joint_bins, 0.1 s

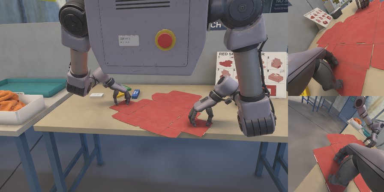R joints -1 16 92 -127 95 85, 344 -171 17, 0 0 -100, -13 99 0, 46, tips 16 18 124, 23 79 125, 5 78 125, -14 78 122, -35 79 109. L joints 24 24 54 -121 74 96, 540 299 17, 0 0 -100, -47 88 0, 47, tips 13 -17 124, 23 -79 125, 5 -78 125, -14 -79 122, -35 -79 109. Torso joints 504. Base. Camera -573 -111 520, 90 22 -37, 22 -98 -4

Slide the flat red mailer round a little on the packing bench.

138 130 115 127 134 116 125 128 128 128 128 128 128 128 128 128 128 128 128 128 128 128 120 129 140 128 123 140 126 128 128 128 128 128 128 128 128 128 128 128 128 128 128 128 128 128 128 128
